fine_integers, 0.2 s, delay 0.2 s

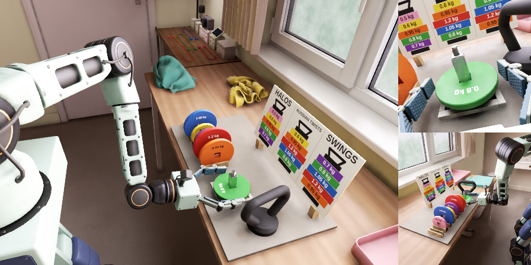R 518 155 794, 98 4 -19, 4 -100 -1, 122. Base. Camera 251 -375 1421, 23 77 -59, 96 -28 2
51751,15545,79448,-24007,-383,-19799,12171,0,0,0

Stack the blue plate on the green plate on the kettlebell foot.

51792,15634,85704,-24074,-358,-19666,13774,1,3,0
